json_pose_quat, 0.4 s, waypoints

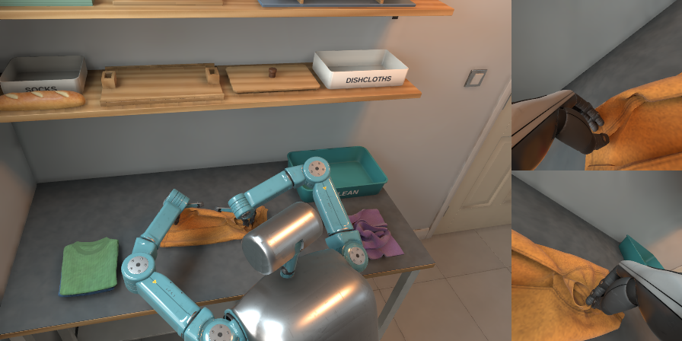R 548 -130 837, 0 0 -100, 52 -85 0, 0, tips 9 46 123, 21 43 123, 2 54 127. L 725 89 824, -1 -1 -100, -99 10 1, 15, tips 15 -32 124, 21 -62 126, 4 -62 125. Base. Camera -243 492 1950, 59 -48 -64, -59 -81 7
{"right": {"position": [0.548, -0.130, 0.837], "rotation": [0.000, 0.963, 0.270, 0.000], "gripper": 0.000, "thumb": [0.009, 0.046, 0.123], "index": [0.021, 0.043, 0.123], "middle": [0.002, 0.054, 0.127]}, "left": {"position": [0.725, 0.089, 0.824], "rotation": [0.006, 0.670, -0.743, 0.000], "gripper": 0.015, "thumb": [0.015, -0.032, 0.124], "index": [0.021, -0.062, 0.126], "middle": [0.004, -0.062, 0.125]}, "base": [0.000, 0.000, 0.000]}

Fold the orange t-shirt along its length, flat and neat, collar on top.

{"right": {"position": [0.548, -0.129, 0.837], "thumb": [0.019, 0.077, 0.106], "index": [0.017, 0.024, 0.112], "middle": [0.005, 0.037, 0.118]}, "left": {"position": [0.725, 0.089, 0.819], "rotation": [0.002, 0.671, -0.742, 0.000], "gripper": 0.012, "thumb": [0.015, -0.034, 0.124], "index": [0.021, -0.059, 0.126], "middle": [0.004, -0.060, 0.125]}}
